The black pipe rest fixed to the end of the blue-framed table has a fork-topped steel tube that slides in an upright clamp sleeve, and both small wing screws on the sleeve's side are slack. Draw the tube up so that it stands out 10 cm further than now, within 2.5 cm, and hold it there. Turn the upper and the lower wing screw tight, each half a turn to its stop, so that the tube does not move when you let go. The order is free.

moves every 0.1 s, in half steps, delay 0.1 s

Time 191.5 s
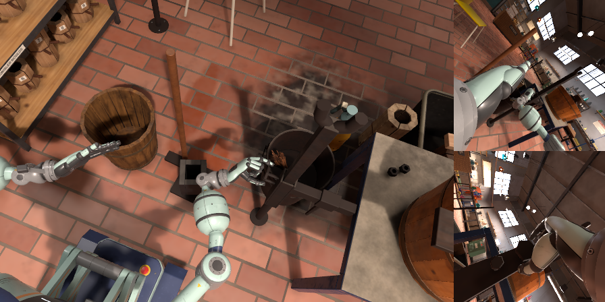C567 R550767345596511475525424560047t515504624i515590625m506543571r490541563e504759259 L421729328588500453453498412028t555396575i526360601m505346602r482355597e287724315

Ri500504500
hold
Rr500500501
R497498497
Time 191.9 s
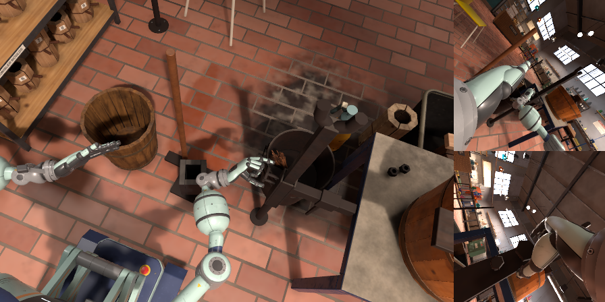C567 R550767345596511475525424560057t515498624i515596625m506544574r490540565e504759259 L421729328588500453453498412028t555396575i526360601m505346602r482355597e287724315

R491498499
R483496505
R472492510
R465488510501500502500
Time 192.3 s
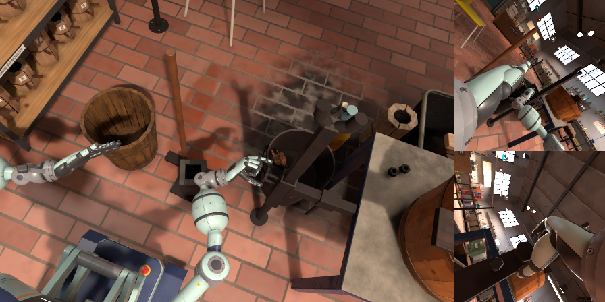C567 R548767346596511475524424561057t515498624i515596625m506544574r490540566e503759259 L421729328588500453453498412028t555396575i526360601m505346602r482355597e287724315

R467482510506498504500
R477476508512494508500
R477464508521492513500
R472452510527490517500
